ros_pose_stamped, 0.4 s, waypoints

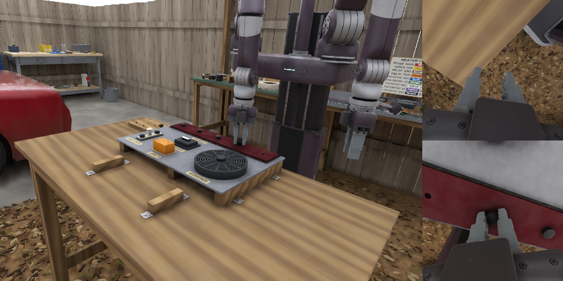R 304 -3 81, 0 -1 -100, 50 -86 0, 19. L 247 346 132, 0 0 -100, -85 -53 0, 35. Base. Camera 1048 529 413, -70 -63 -35, -68 73 5
right_pose: {position: {x: 0.3036, y: -0.0032, z: 0.0806}, orientation: {x: 0.965, y: 0.261, z: -0.001, w: 0.003}}
right_gripper: {position: 0.0187}
left_pose: {position: {x: 0.2467, y: 0.3455, z: 0.1324}, orientation: {x: -0.873, y: 0.487, z: -0.001, w: 0.001}}
left_gripper: {position: 0.0345}
base: {forward: 0.0000, left: 0.0000, turn_left: 0.000}

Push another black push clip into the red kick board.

right_pose: {position: {x: 0.3032, y: -0.0039, z: 0.0648}, orientation: {x: 0.965, y: 0.261, z: -0.002, w: 0.002}}
right_gripper: {position: 0.0000}
left_pose: {position: {x: 0.2462, y: 0.3453, z: 0.1325}, orientation: {x: -0.873, y: 0.487, z: -0.001, w: 0.002}}
base: {forward: -0.0001, left: 0.0000, turn_left: 0.000}
